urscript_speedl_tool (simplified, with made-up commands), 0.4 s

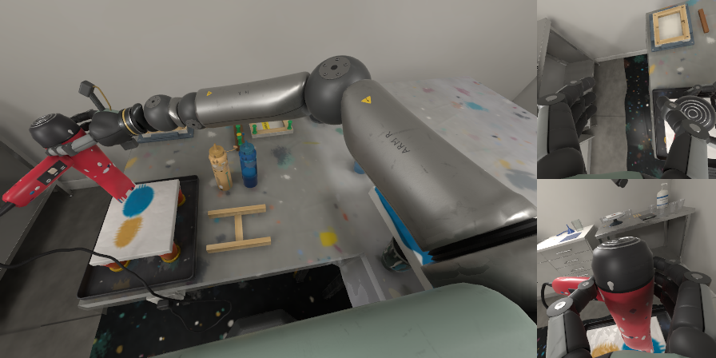R -453 314 371, -97 21 -12, -9 15 98, 71, tips 0 -46 145, 23 42 146, 0 43 146, -23 43 147. L -579 180 373, -33 76 56, 94 33 9, 89, tips 0 54 145, 23 -52 147, 0 -52 147, -23 -53 147. Base. Camera 646, 0 78 63, 100 0 0

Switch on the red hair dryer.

right: speedl(in_tool([-0.001, 0.001, -0.012, 0.00, 0.00, 0.00]), a=5)
right: rq_move(141)
right: set_thumb([0.000, 0.000, 0.000])
right: set_index([0.000, 0.000, 0.000])
right: set_middle([0.000, 0.000, 0.000])
right: set_ring([0.000, 0.000, 0.000])
left: speedl(in_tool([0.000, 0.000, 0.000, 0.00, 0.00, 0.00]), a=5)
left: rq_move(73)
left: set_thumb([0.000, 0.000, 0.000])
left: set_index([0.000, 0.000, 0.000])
left: set_middle([0.000, 0.000, 0.000])
left: set_ring([0.000, 0.000, 0.000])
set_base([0.000, 0.000, 0.000])
